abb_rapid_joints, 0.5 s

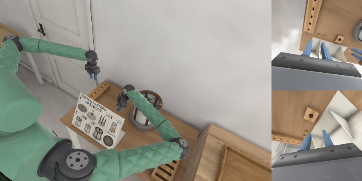R joints 68 42 -80 112 90 -81 118, 649 -68 958, -22 27 -94, -77 -63 0, 38. L joints 95 51 -98 115 -90 85 67, 702 215 1082, 0 0 -100, 5 -100 0, 30. Torso joints 769. Base. Camera 2 -463 1981, 63 26 -73, 49 -86 11
T_ROB_R: MoveAbsJ [67.7,41.8,-80.3,111.9,89.9,-81.2,117.9], vmax, fine, tool0;
T_ROB_R: g_MoveTo 38.2;
T_ROB_L: MoveAbsJ [94.6,51.4,-98.1,115.1,-89.8,84.7,66.6], vmax, fine, tool0;
T_ROB_L: g_MoveTo 30.0;
Set_torso [768.9];
Set_base [0.0,0.0,0.0];

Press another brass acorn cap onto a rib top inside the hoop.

T_ROB_R: MoveAbsJ [64.4,30.4,-83.6,105.9,84.3,-79.3,118.6], vmax, fine, tool0;
